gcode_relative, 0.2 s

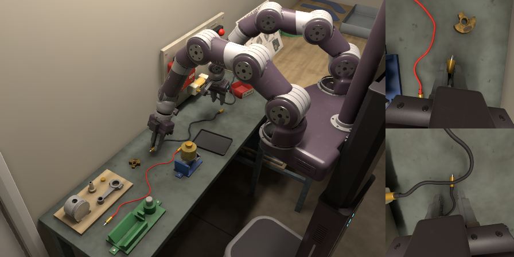R 486 -45 86, 7 -27 -96, -98 -22 -1, 30. L 493 327 45, 0 33 -94, 100 0 0, 13. Base. Camera -262 957 959, 51 -57 -64, -73 -68 3

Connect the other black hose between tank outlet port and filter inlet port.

T1 G91 G1 X-1.4 Y12.4 Z-20.9 A-0.3 B0.2 C-7.4 S30.4
T2 G91 G1 X-1.2 Y21.2 Z-1.4 A0.3 B-0.1 C-1.3 S0.4
